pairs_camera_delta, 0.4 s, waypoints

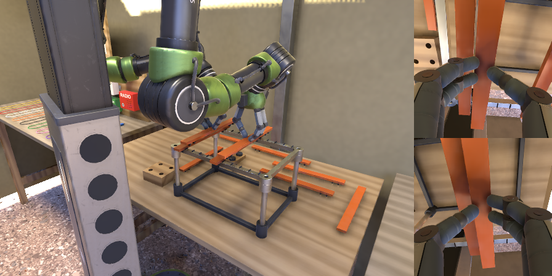R 129 -10 841, 1 92 38, 77 23 -59, 10, tips 0 -14 144, 12 13 146, -12 13 146. L 14 -44 925, 1 92 38, 78 23 -58, 10, tips 0 14 144, 12 -13 146, -12 -13 146. Base. Camera 557, -1 -92 -38

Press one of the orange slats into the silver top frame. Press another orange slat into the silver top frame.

R: position x=-1 y=+1 z=+1 rotation rx=+0.1 ry=-0.4 rz=+0.1 grip=-10 thumb thumb_x=+0 thumb_y=+10 thumb_z=-4 index index_x=+0 index_y=-9 index_z=-3 middle middle_x=+0 middle_y=-9 middle_z=-3 | L: position x=-2 y=+4 z=+2 rotation rx=-0.1 ry=+0.1 rz=-0.1 grip=-10 thumb thumb_x=+0 thumb_y=-11 thumb_z=-5 index index_x=+0 index_y=+10 index_z=-4 middle middle_x=+0 middle_y=+10 middle_z=-4 | base forward=+0 left=+0 turn_left=+0.0
